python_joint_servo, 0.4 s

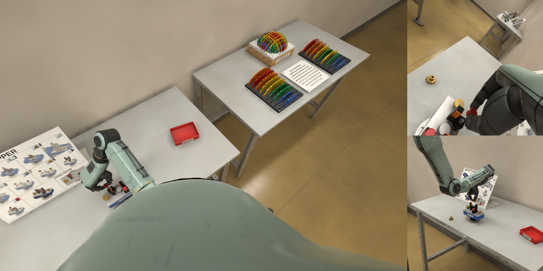R joints -33 19 82 37 -97 -82, 426 374 160, 0 0 -100, -52 86 0, 2, tips 20 42 149, 21 73 150, 8 52 78, -13 50 69. Torso joints 842. Base. Camera 98 -10 988, 53 -8 -85, -15 -99 0
arm.servo_j([-0.581, 0.327, 1.431, 0.650, -1.695, -1.429])
arm.gripper.move(0.002)
arm.move_thumb(0.020, 0.042, 0.149)
arm.move_index(0.021, 0.073, 0.150)
arm.move_middle(0.008, 0.052, 0.078)
arm.move_ring(-0.013, 0.050, 0.069)
torso.move(0.842)
base.move(0.000, 0.000, 0.000)

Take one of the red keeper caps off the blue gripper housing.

arm.servo_j([-0.566, 0.194, 1.750, 0.676, -1.855, -1.322])
arm.gripper.move(0.000)
arm.move_thumb(0.021, 0.055, 0.144)
arm.move_index(0.023, 0.059, 0.146)
arm.move_middle(0.008, 0.053, 0.077)
arm.move_ring(-0.013, 0.051, 0.068)
